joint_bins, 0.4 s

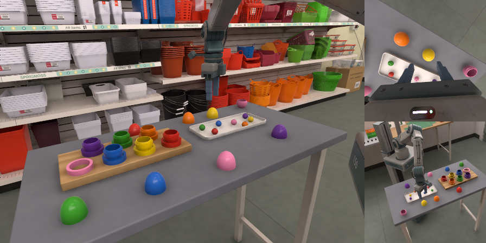R joints 13 55 -38 75 35 61 -55, 576 -352 94, 0 0 -100, 0 -100 0, 59. Torso joints 536. Base. Camera 291 424 304, 44 -82 -36, -89 -46 -4

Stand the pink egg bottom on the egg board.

163 142 127 100 131 140 105 138 128 128 128 128
